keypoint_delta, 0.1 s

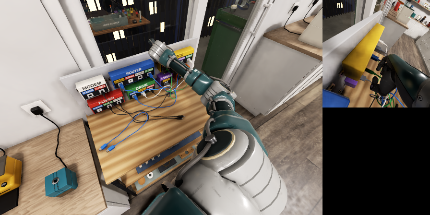R 47 494 657, -12 97 19, 88 1 48, 10, tips 18 29 106, 18 65 108, 7 44 74, -10 40 66, -21 39 59. Base. Head -46 52. Camera 672, 0 79 62, 100 0 0

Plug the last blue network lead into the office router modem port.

R501495497496500497504500502t500500500i500500500m500500500r500500500l500500500 B500500500
